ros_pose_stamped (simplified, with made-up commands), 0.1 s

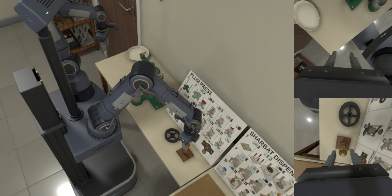R 381 -462 113, 0 0 -100, 97 24 0, 46. L 305 274 252, 0 0 -100, -71 -70 0, 43. Base. Camera -111 -887 1236, 33 54 -78, 85 -53 -1
right_pose: {position: {x: 0.3807, y: -0.4624, z: 0.1131}, orientation: {x: -0.615, y: -0.789, z: 0.001, w: 0.002}}
right_gripper: {position: 0.0456}
left_pose: {position: {x: 0.3052, y: 0.2742, z: 0.2522}, orientation: {x: -0.922, y: 0.387, z: -0.002, w: 0.001}}
left_gripper: {position: 0.0431}
base: {forward: 0.0000, left: 0.0000, turn_left: 0.000}

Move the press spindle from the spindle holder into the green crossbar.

right_pose: {position: {x: 0.3799, y: -0.4629, z: 0.1048}, orientation: {x: -0.615, y: -0.789, z: 0.000, w: 0.002}}
left_pose: {position: {x: 0.3049, y: 0.2742, z: 0.2522}, orientation: {x: -0.922, y: 0.387, z: -0.002, w: 0.000}}
base: {forward: 0.0000, left: -0.0001, turn_left: 0.000}
